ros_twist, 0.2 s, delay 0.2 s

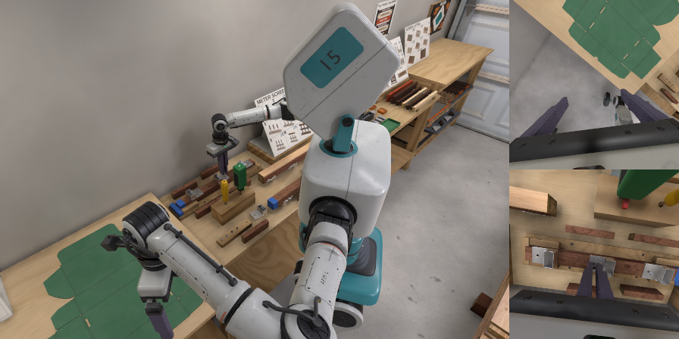R 557 -280 85, 0 1 -100, 47 88 1, 8. L 346 455 358, 0 0 -100, 33 -94 0, 128. Base. Camera 63 718 1020, 25 -72 -64, -95 -32 -1

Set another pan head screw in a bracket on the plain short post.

right_twist: {linear: {x: 0.001, y: -0.001, z: 0.009}, angular: {x: 0.00, y: 0.00, z: 0.00}}
right_gripper: {position: 0.000}
left_twist: {linear: {x: 0.000, y: 0.000, z: 0.000}, angular: {x: 0.00, y: 0.00, z: 0.00}}
left_gripper: {position: 0.128}
cmd_vel: {linear: {x: 0.000, y: 0.000}, angular: {z: 0.00}}
